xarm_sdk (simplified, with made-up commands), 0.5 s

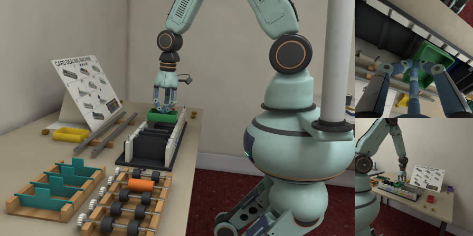R 364 -78 110, 2 1 -100, 2 100 1, 0, tips 0 -10 146, 5 3 146, -5 4 145. Base. Camera 215 891 368, 10 -96 -28, -99 -12 7
arm.set_servo_cartesian([364.0, -77.7, 110.3, 179.5, 1.2, 178.7])
arm.set_gripper_position(0)
arm.move_thumb(0.0, -9.7, 145.7)
arm.move_index(5.0, 3.3, 145.6)
arm.move_middle(-5.4, 3.6, 145.3)
base.move(0.0, 0.0, 0.0)

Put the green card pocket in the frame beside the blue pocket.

arm.set_servo_cartesian([364.1, -77.6, 94.8, 179.4, 1.4, 178.5])
arm.set_gripper_position(114)
arm.move_thumb(0.0, 10.2, 133.7)
arm.move_index(-18.0, -10.7, 126.7)
arm.move_middle(18.5, -10.5, 126.3)
